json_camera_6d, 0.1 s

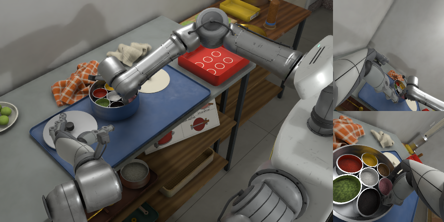R -138 -53 1362, 9 73 67, 29 -67 68, 39, tips 12 12 134, 16 87 135, 7 48 68, -11 46 61. L -198 30 885, 18 -44 88, 98 13 -14, 104, tips 9 10 133, 25 -112 135, 6 -113 135, -11 -113 131. Base. Camera 966, 1 -72 -70
{"right": {"position": [-0.138, -0.053, 1.362], "rotation": [-0.952, -0.131, 0.275, 0.290, -0.669, 0.685], "gripper": 0.039, "thumb": [0.012, 0.012, 0.134], "index": [0.016, 0.087, 0.135], "middle": [0.007, 0.048, 0.068], "ring": [-0.011, 0.046, 0.061]}, "left": {"position": [-0.198, 0.030, 0.885], "rotation": [0.049, -0.889, -0.455, 0.982, 0.126, -0.140], "gripper": 0.104, "thumb": [0.009, 0.010, 0.133], "index": [0.025, -0.112, 0.135], "middle": [0.006, -0.113, 0.135], "ring": [-0.011, -0.113, 0.131]}, "base": [0.000, 0.000, 0.000]}

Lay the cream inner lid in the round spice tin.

{"right": {"position": [-0.136, -0.072, 1.345], "rotation": [-0.954, -0.143, 0.263, 0.290, -0.665, 0.689], "gripper": 0.039, "thumb": [0.012, 0.013, 0.134], "index": [0.016, 0.089, 0.135], "middle": [0.007, 0.048, 0.075], "ring": [-0.011, 0.046, 0.066]}, "left": {"position": [-0.198, 0.030, 0.885], "rotation": [0.051, -0.889, -0.455, 0.982, 0.127, -0.139], "gripper": 0.104, "thumb": [0.009, 0.010, 0.133], "index": [0.025, -0.112, 0.135], "middle": [0.006, -0.113, 0.135], "ring": [-0.011, -0.113, 0.131]}, "base": [0.000, 0.000, 0.000]}
